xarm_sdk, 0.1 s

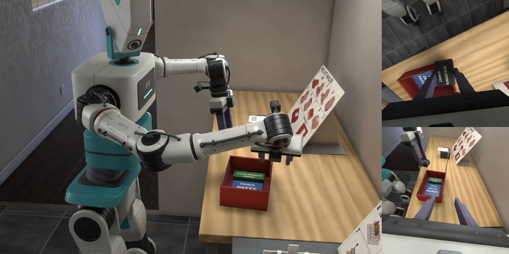R 585 -220 234, 1 74 -67, 100 -2 -1, 60. L 414 100 143, 19 -2 -98, 18 98 1, 54. Base. Camera 572 -1452 830, -17 91 -38, 98 19 1
right.set_servo_cartesian([584.6, -220.3, 234.0, -179.0, -48.0, 87.9])
right.set_gripper_position(399)
left.set_servo_cartesian([413.7, 99.6, 143.2, 179.3, 11.3, 169.5])
left.set_gripper_position(360)
base.move(0.0, 0.0, 0.0)

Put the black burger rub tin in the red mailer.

right.set_servo_cartesian([584.7, -220.4, 233.7, -179.0, -48.0, 88.0])
left.set_servo_cartesian([437.7, 51.6, 139.8, 179.6, 11.8, 172.6])
left.set_gripper_position(288)
